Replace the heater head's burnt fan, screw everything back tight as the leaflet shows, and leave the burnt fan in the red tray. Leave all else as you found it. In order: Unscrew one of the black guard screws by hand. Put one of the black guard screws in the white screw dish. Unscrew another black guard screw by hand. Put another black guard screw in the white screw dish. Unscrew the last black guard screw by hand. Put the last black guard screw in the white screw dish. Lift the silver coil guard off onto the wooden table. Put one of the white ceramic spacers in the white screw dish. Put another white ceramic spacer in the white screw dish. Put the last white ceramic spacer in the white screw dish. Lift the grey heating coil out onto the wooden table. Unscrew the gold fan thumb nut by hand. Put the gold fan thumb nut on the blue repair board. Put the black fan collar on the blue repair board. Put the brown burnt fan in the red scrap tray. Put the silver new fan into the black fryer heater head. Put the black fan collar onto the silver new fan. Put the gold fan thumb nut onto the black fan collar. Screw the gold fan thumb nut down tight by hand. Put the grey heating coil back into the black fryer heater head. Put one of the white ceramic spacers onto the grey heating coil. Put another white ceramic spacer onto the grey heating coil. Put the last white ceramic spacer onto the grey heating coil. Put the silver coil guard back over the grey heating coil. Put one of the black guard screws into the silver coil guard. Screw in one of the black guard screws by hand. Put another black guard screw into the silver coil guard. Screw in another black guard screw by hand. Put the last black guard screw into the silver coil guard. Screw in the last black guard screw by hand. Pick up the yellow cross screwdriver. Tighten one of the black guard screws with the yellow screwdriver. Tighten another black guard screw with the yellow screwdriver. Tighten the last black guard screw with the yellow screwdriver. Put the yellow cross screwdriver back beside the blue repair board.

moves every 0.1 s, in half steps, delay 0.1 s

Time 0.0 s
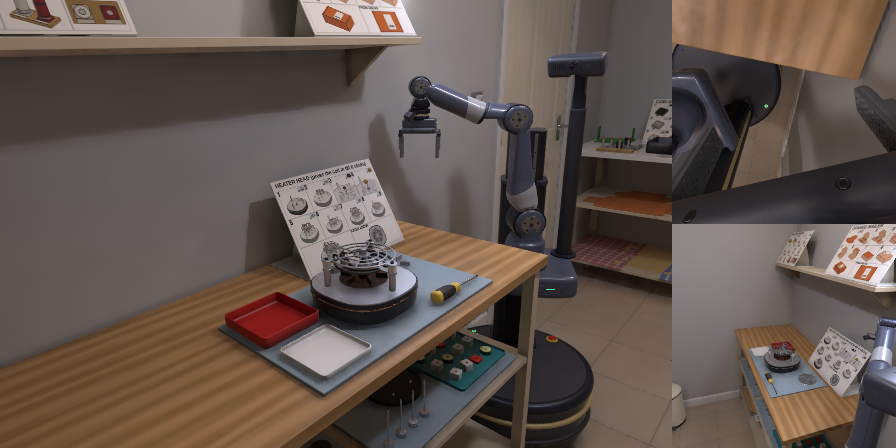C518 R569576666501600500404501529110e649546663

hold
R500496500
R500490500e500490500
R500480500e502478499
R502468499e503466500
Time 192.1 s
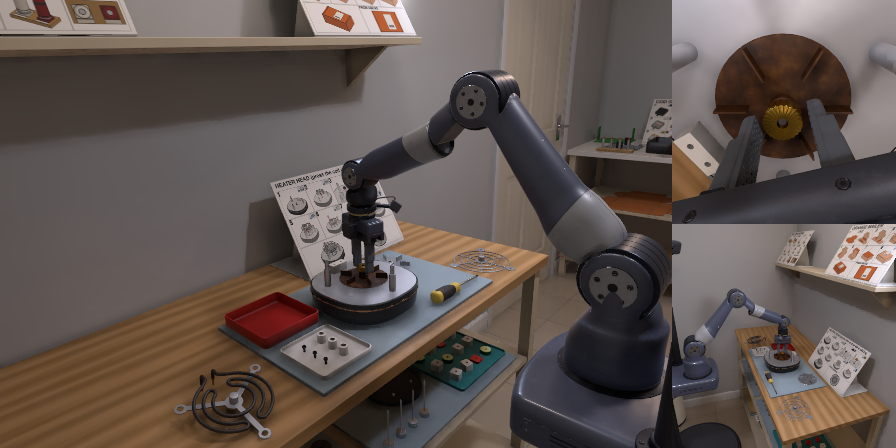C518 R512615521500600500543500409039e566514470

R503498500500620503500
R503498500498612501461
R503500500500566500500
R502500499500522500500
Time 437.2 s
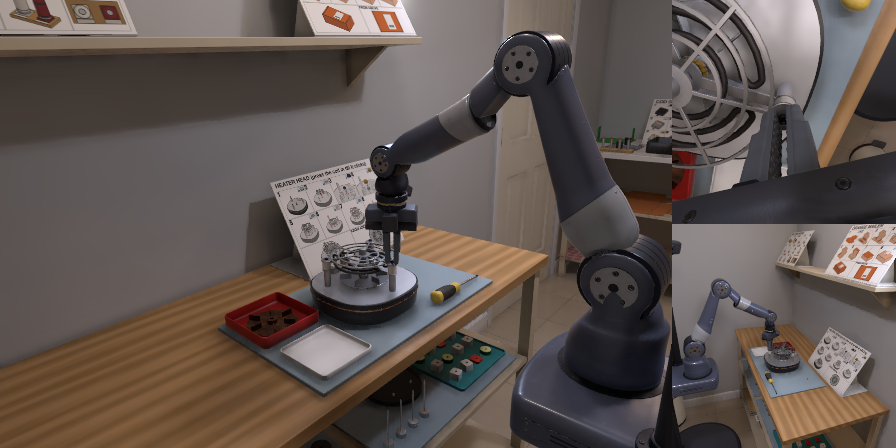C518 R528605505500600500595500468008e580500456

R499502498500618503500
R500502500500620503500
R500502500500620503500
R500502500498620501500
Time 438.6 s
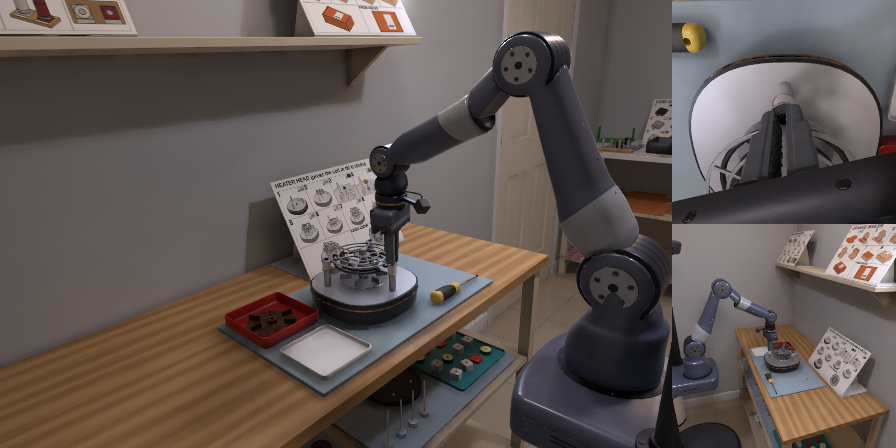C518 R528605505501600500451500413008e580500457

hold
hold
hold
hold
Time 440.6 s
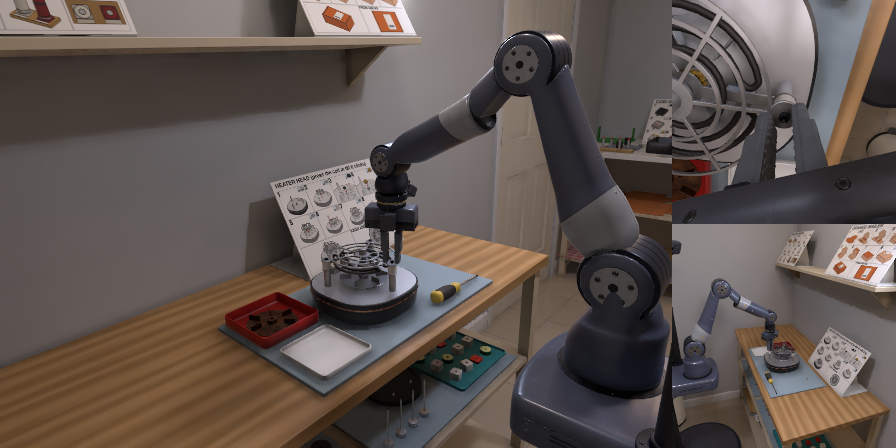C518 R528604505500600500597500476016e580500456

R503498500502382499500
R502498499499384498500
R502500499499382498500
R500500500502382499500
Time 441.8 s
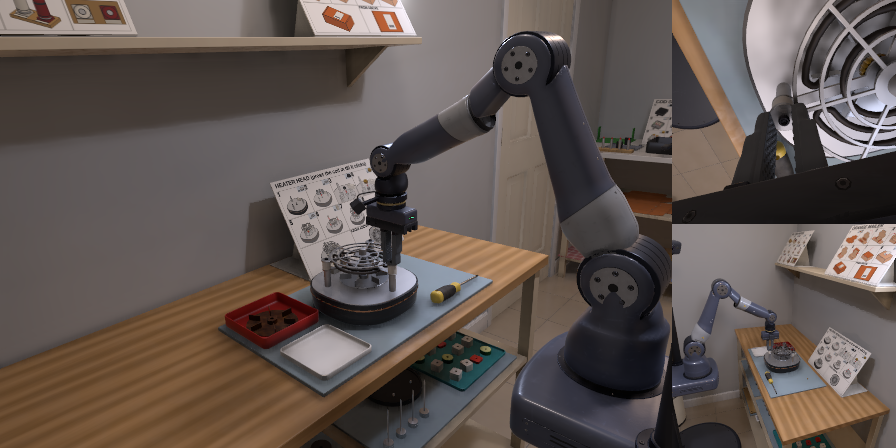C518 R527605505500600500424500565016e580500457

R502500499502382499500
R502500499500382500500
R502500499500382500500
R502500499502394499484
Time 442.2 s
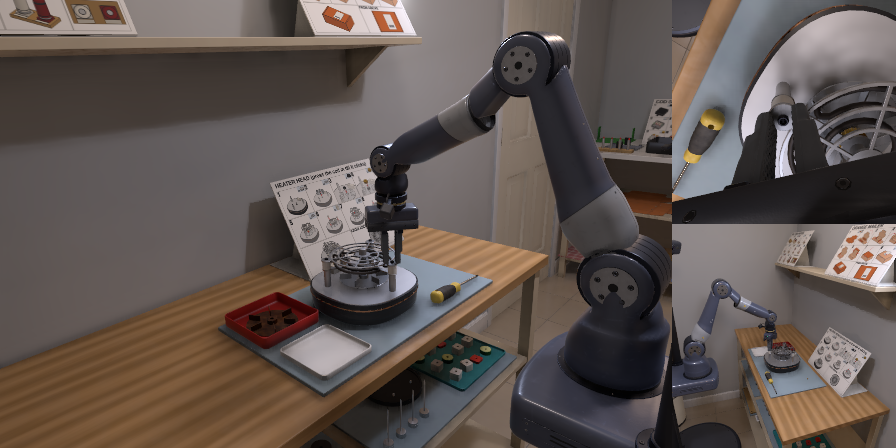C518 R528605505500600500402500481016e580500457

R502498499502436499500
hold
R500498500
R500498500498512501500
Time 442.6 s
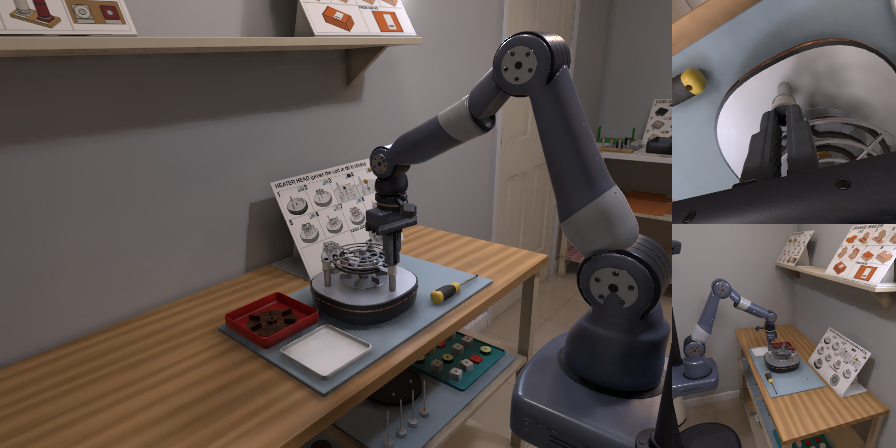C518 R528605505501600500417501444008e580500457

R500498500500554503500
R500498500501596502500
R500498500500614500500
R500498500498618501500
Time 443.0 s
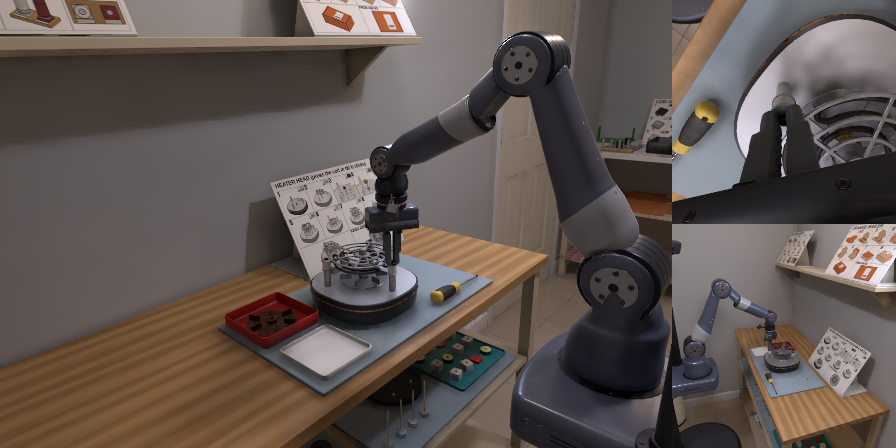C518 R528605505500600500400501491008e580500457

R500498500500618503500
R502498499500618503500
R502498499500618503500
R502498499498618501500
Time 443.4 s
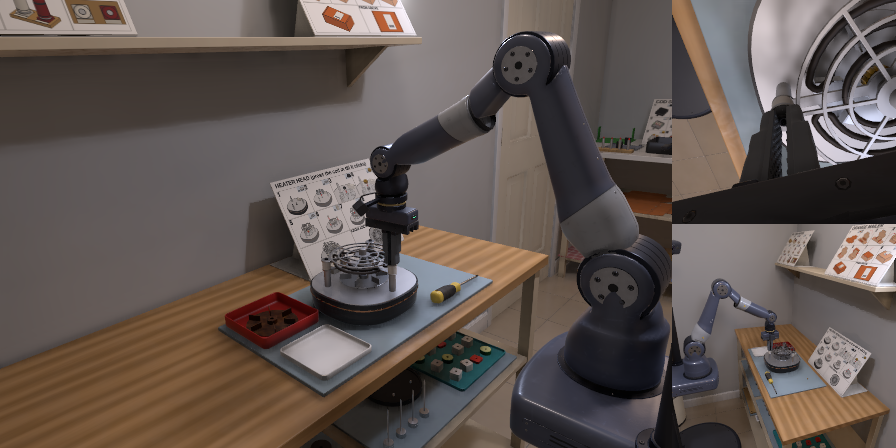C518 R528605505500600500431500572008e580500457

R502498499498618501500
R502498499500616500500
R502498499498618501500
R502498499498618501500
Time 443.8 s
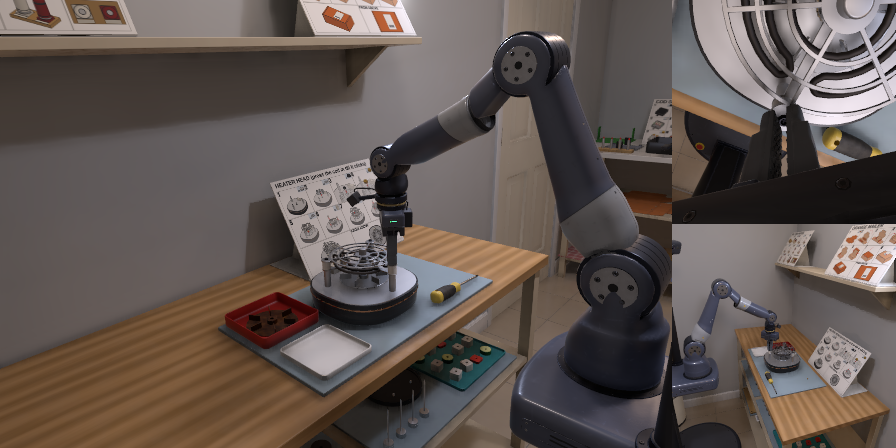C518 R528605505500600500514500599008e580500457

R502498499498616501500
R502498499498618501500
R502498499498618501500
R502498499500618503500
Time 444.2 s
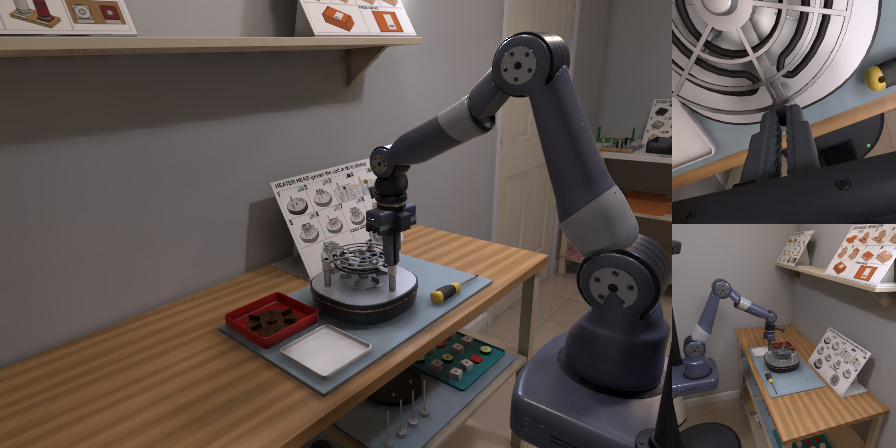C518 R528605505500600500586500551008e580500457

R502498499500618503500
R502498499498618501500
R502498499498618501500
R502498499500618500500
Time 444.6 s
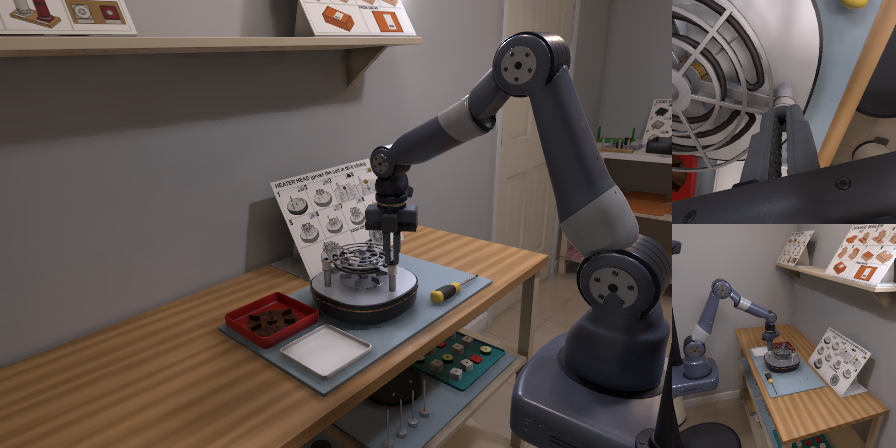C518 R528605505500600500594500465008e580500457

R500498497500618500500
R500498497500618503500
R502498499500618503500
R500498500500618503500
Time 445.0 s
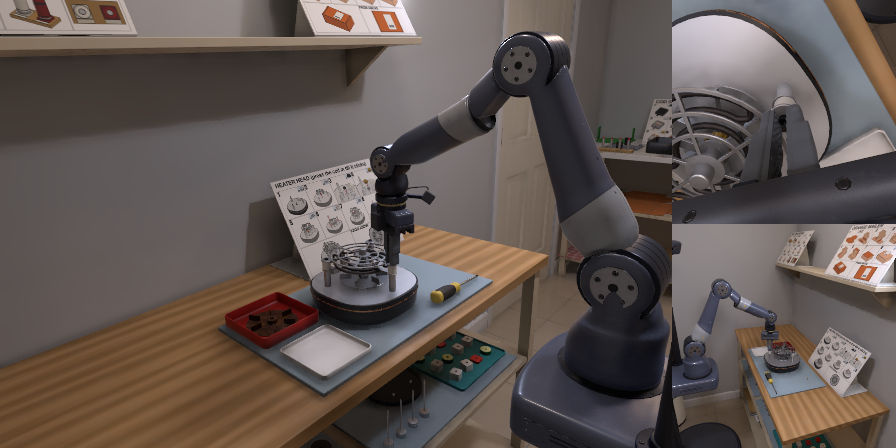C518 R528605505500600500531500405008e580500457

R500498500498618501500
R500498500500606500500
R500498500500564500500
R500498500501522502500
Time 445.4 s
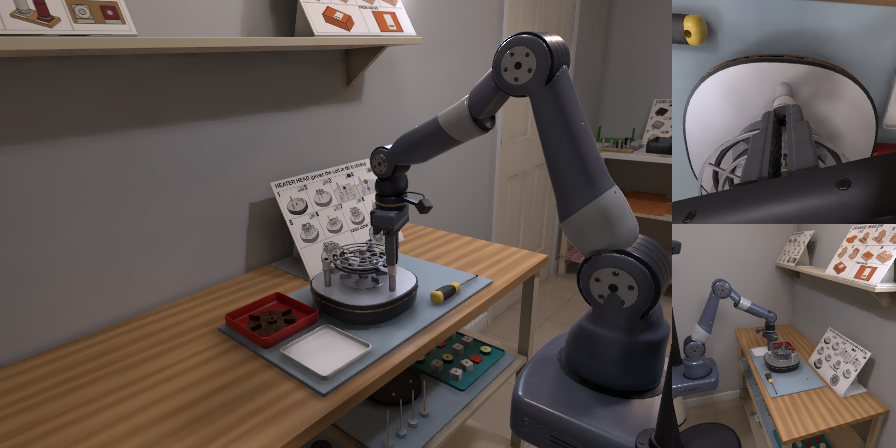C518 R528605505501600500453500412008e580500457

hold
hold
R500498500500498500510
R500498500500498500508
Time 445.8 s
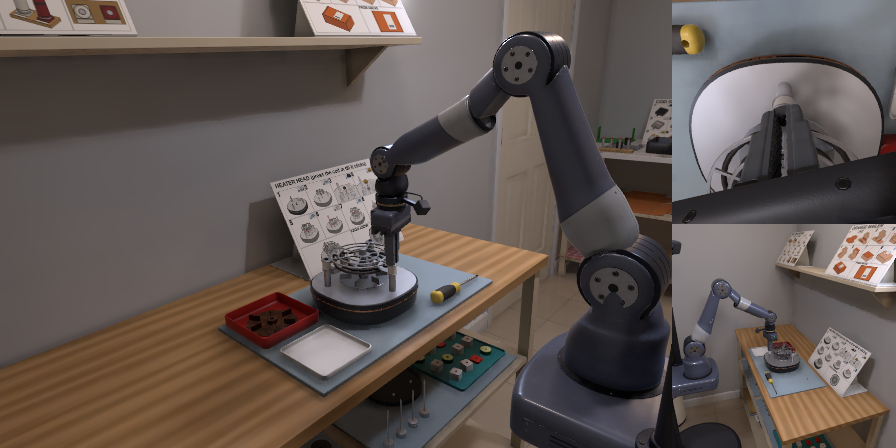C518 R528605505500600500449500414008e580500457

hold
hold
R502498499500490500500
R502498499500446500500
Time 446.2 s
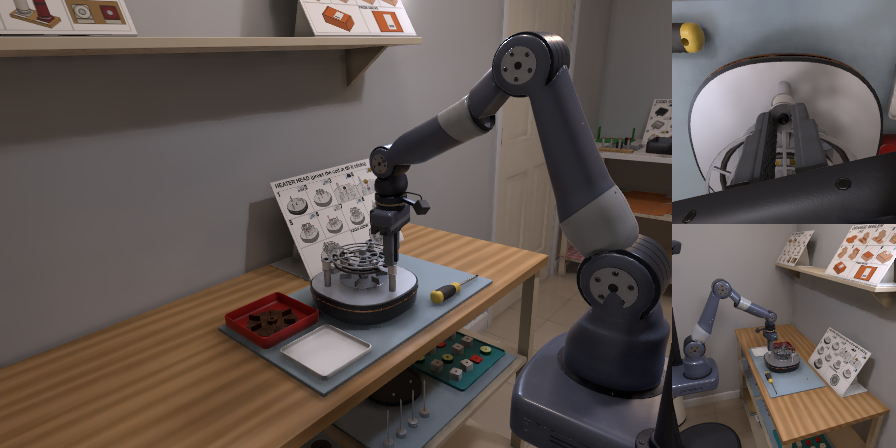C518 R527605505500600500451500413016e579500457

R502498499500402500500
R503498500500386500500
R503498500500382500500
R502500499502380499500
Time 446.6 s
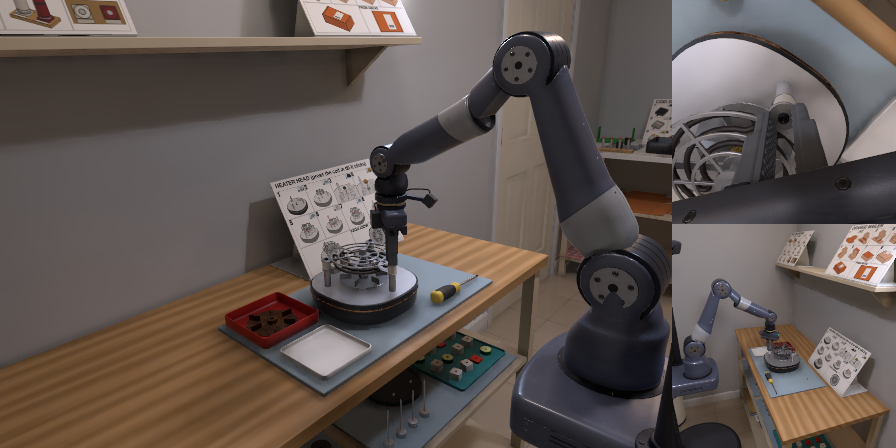C518 R528605505500600500520500402016e580500457

R502500499502382499500
R502498499500382500500
R503498500500384500500
R503498500502382499500
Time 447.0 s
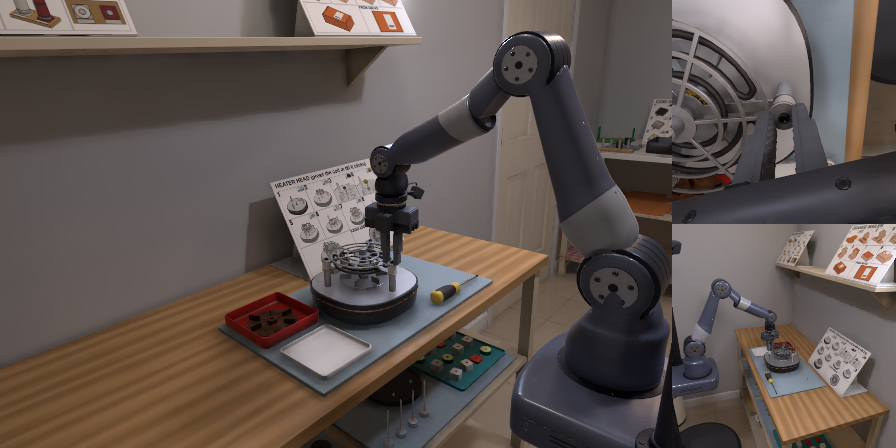C518 R528605505500600500589500454016e580500457

R502498499502382499500
R502498499499382498500
R502500499499382498500
R501500502500380500500
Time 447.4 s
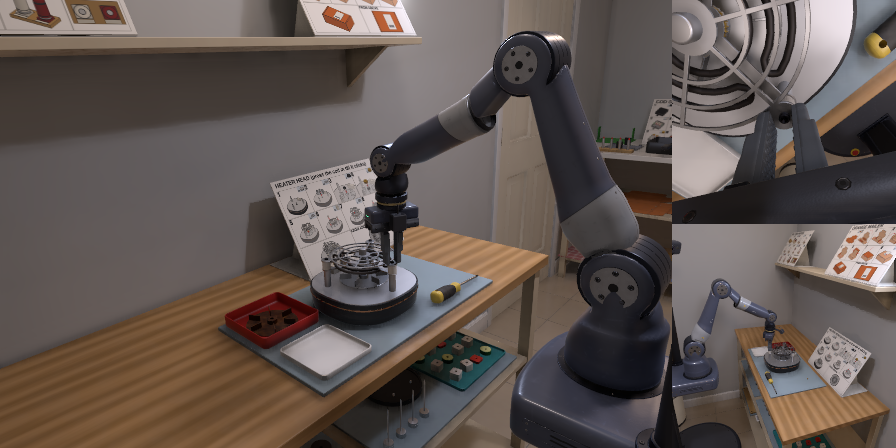C518 R528605505500600500591500541016e580500457

R503498500502382499500
R502498499502382499500
R502500499500382500500
R502500499500382500500
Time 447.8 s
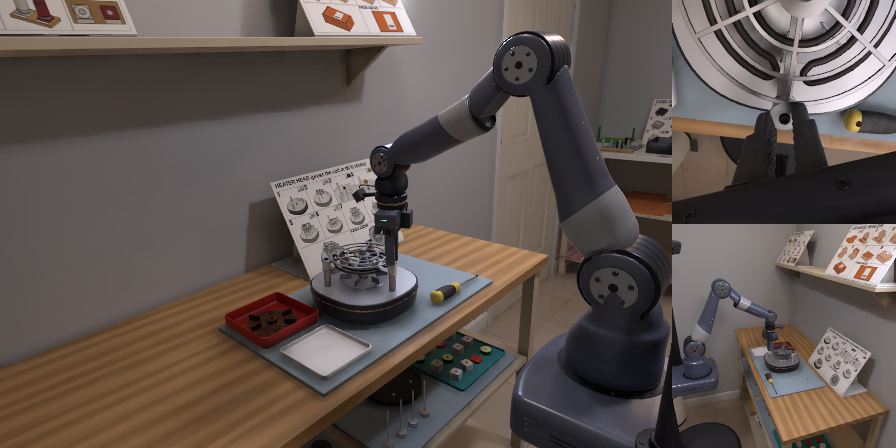C518 R528605505500600500524500597016e580500457

R503498500502384499500
R502498499502382499500
R502498499500382500500
R502498499500384500500
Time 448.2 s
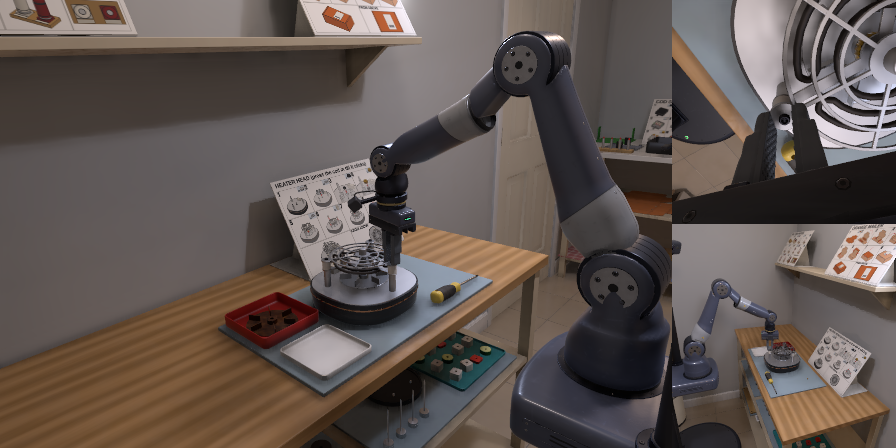C518 R528605505500600500439500579016e580500457

R501498502502382499500
R501498502502380499500
R502500499500382500500
R502500499500382500500
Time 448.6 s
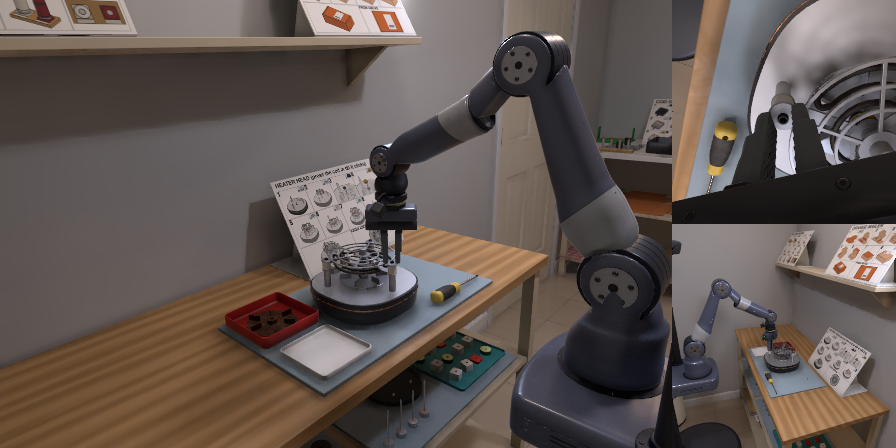C518 R527605505500600500400500502016e580500457

R503498500502394499484
R503498500502438499500
R502498499500480500500
hold
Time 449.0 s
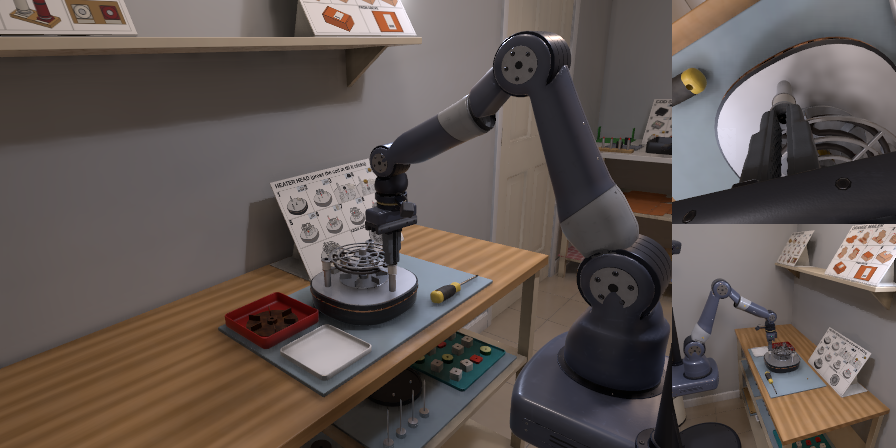C518 R528605505500600500417501444007e580500457

R502500499500512500500
R502500499498556501500
R502500499500598503500
R502500499500614503500
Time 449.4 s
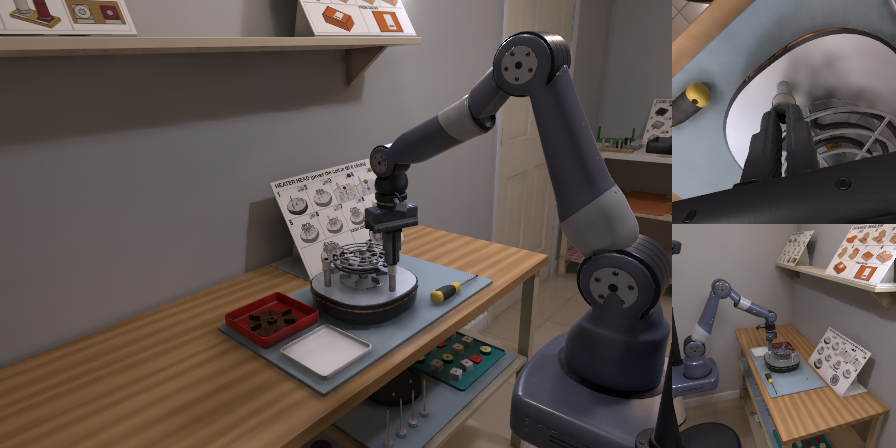C518 R528605505500600500405500470007e580500457

R502500499498616501500
R502500499498618501500
R502500499498616501500
R502500499498616501500
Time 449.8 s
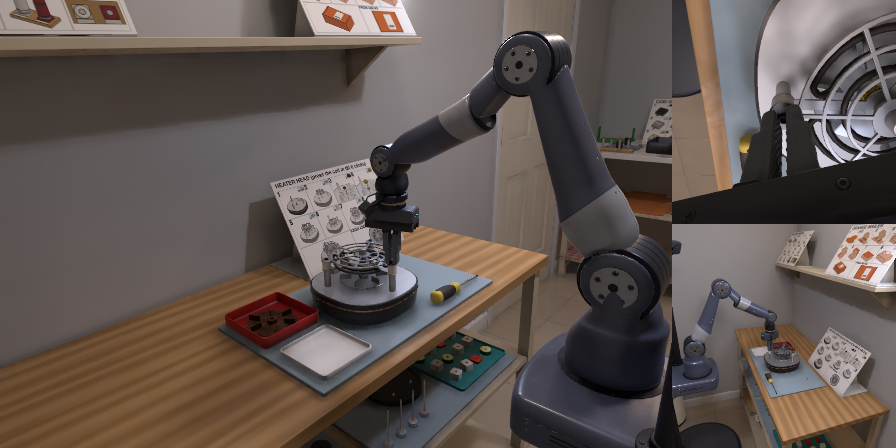C518 R528605505500600500416500555007e580500457

R502498499498618501500
R502498499500618500500
R502498499500618500500
R502498499498618501500
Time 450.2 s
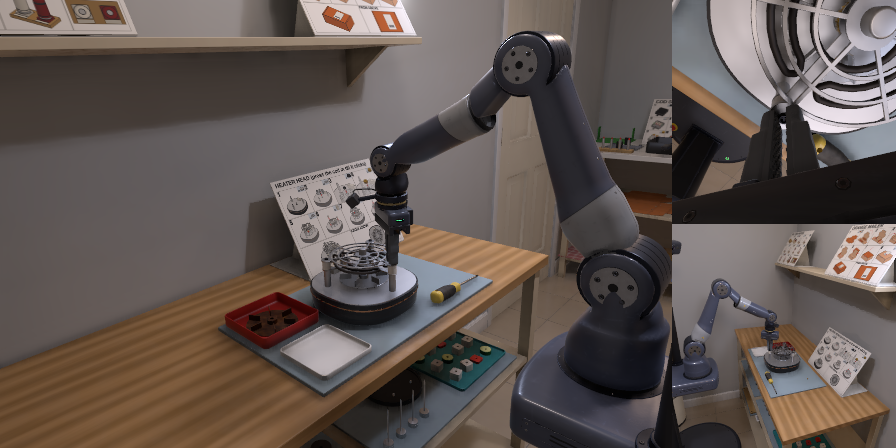C518 R528605505500600500490500600007e580500457

R500498500500618503500
R500498500500616503500
R500498500498618501500
R500498500498618501500
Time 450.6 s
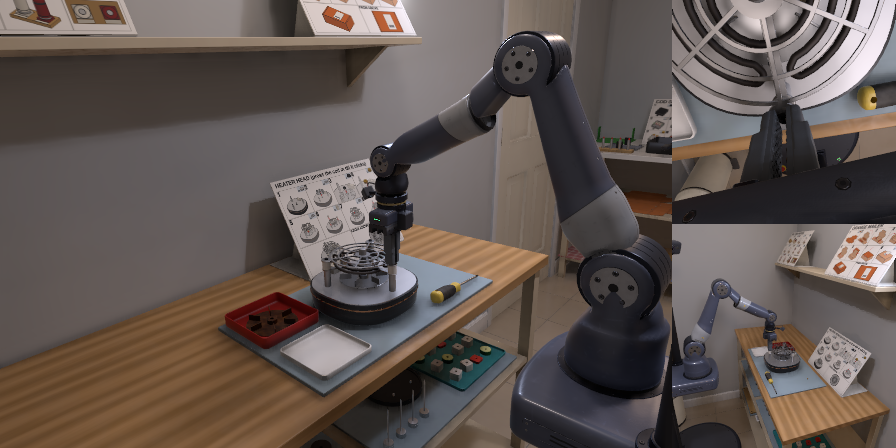C518 R528605505500600500571500570007e580500457

R500498500500618503500
R500498500501620502500
R500498500501618502500
R502498499500618503500
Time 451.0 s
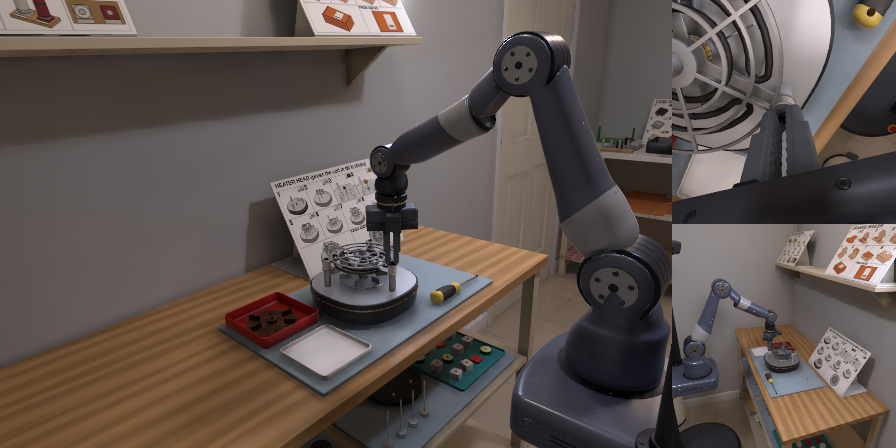C518 R528605505501600500599499487007e580500457

R502498499500616503500
R502498499498618501500
R502498499498620501500
R502498499500618500500
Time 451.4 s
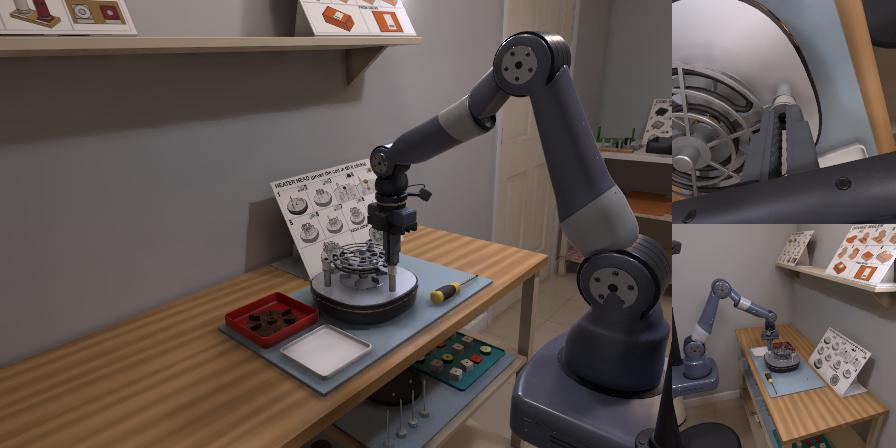C518 R528605505500600500552500415007e580500457

R502498499500618500500
R502498499500616503500
R502498499500604503500
R502498499500562500500
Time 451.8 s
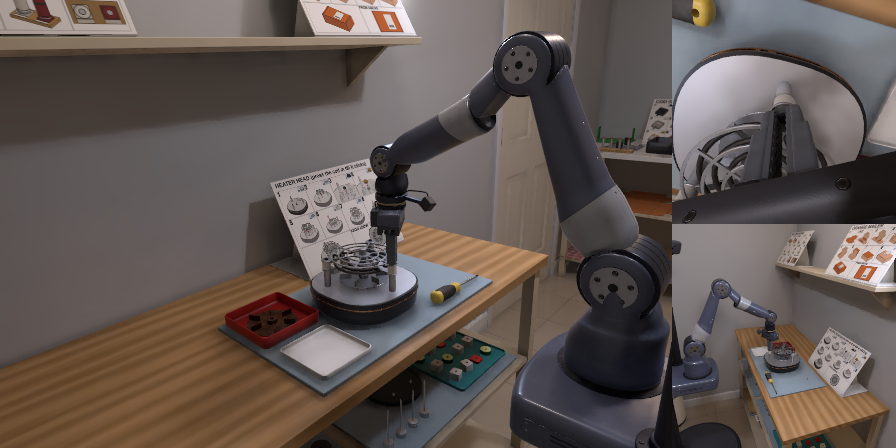C518 R528605505500600500467500406007e580500457

hold
R502498499500504500500
hold
hold
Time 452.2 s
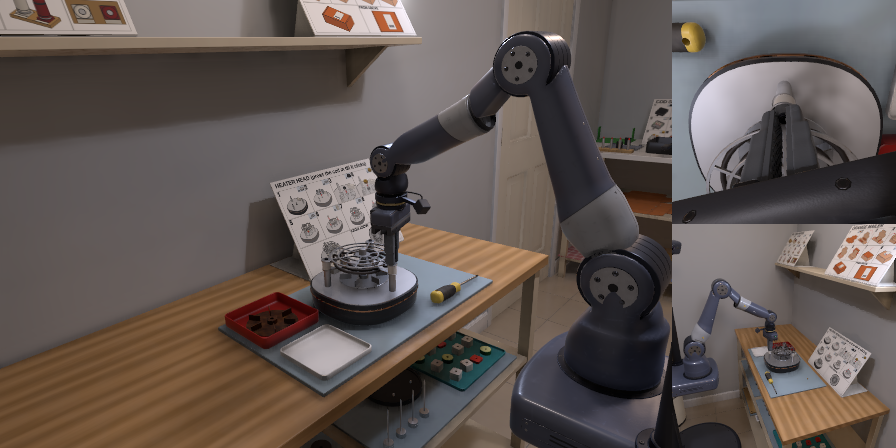C518 R528605505500600500450500413007e580500457

R502498499500498500510
R502498499500498500508
hold
hold
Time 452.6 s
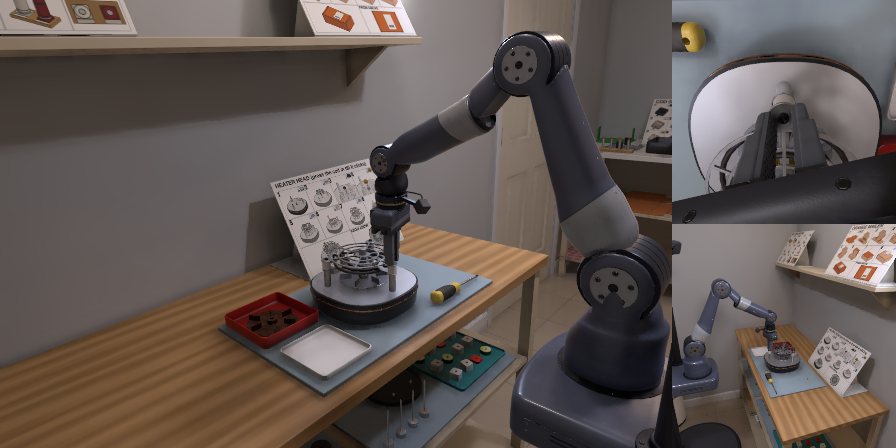C518 R528605505500600500451500413015e580500457

R502498499500490500500
R502498499500446500500
R502500499500404500500
R503500500500386500500
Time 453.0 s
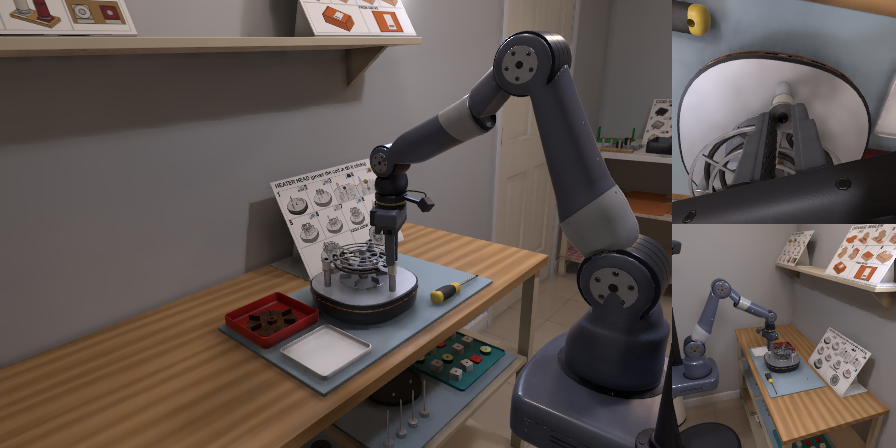C518 R528605505500600500477500403015e580500456

R503500500500382500500
R502498499502382499500
R502498499502382499500
R502498499500382500500
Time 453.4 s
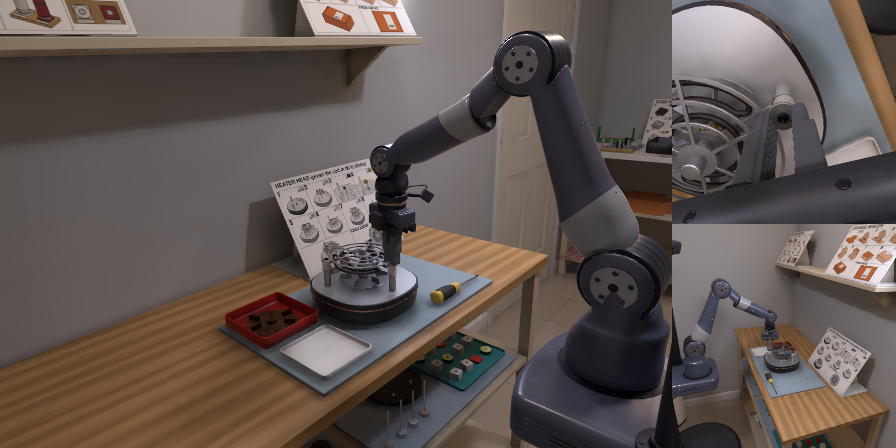C518 R528605505500600500561500421015e580500456

R501500502500382500500
R501500502502382499500
R502498499502382499500
R502498499499380498500
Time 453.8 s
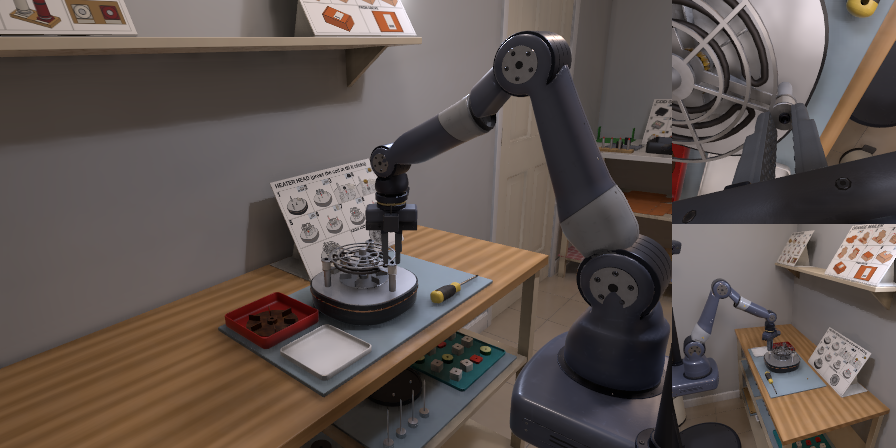C518 R528605505500600500600500498015e580500457

R502498499499380498500
R503500500502382499500
R503500500502382499500
R502498499500382500500
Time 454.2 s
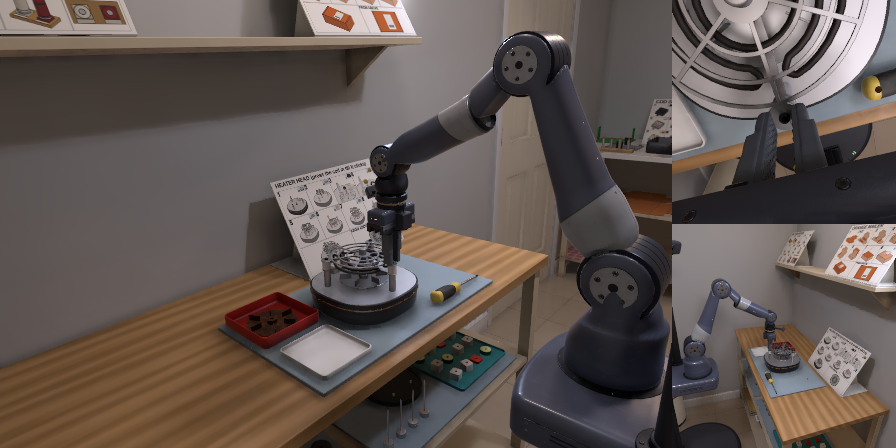C518 R528605505500600500564500577015e580500457

R502498499500382500500
R502500499502382499500
R502500499502382499500
R503498500500384500500
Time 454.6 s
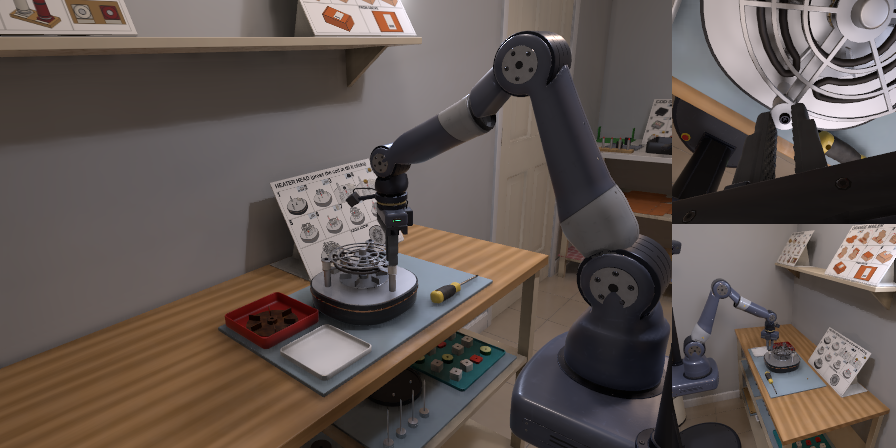C518 R528605505500600500479500598015e580500457

R503498500500382500500
R500498500502382499500
R502500499502382499500
R502500499502382499500
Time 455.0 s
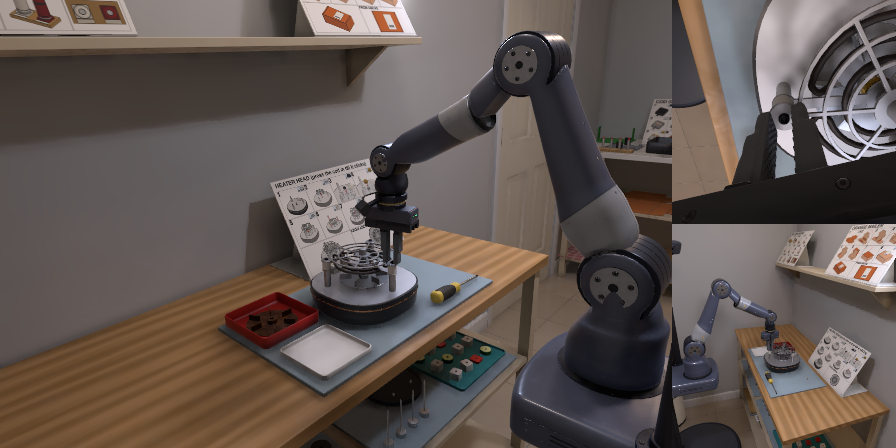C518 R527605505500600500411500545015e580500457

R503498500500382500500
R503498500500382500500
R503500500502394499485
R502500499502438499500
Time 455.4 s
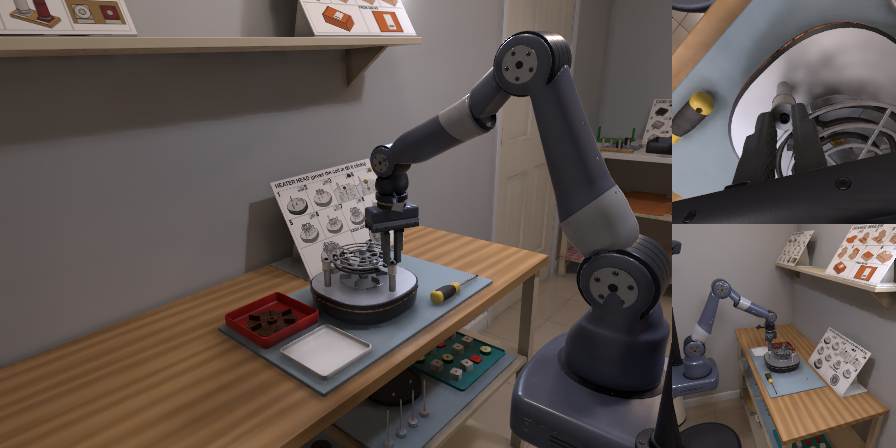C518 R528605505500600500409500459015e580500457

R500498500500480500500
hold
R502498499500512500500
R502498499498554501500
